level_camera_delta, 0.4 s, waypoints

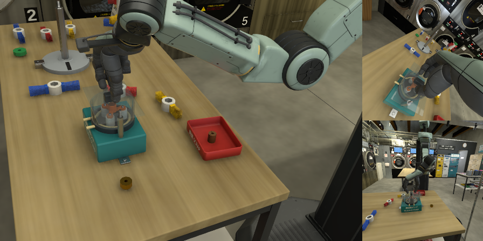R -124 420 674, -2 100 5, -44 -5 89, 37, tips 19 28 149, 30 84 150, 8 84 150, -13 49 79. Camera 567, 5 59 80, 100 -8 0

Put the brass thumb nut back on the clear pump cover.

R507473476500474500499t500501500i500500500m500500501r500500500
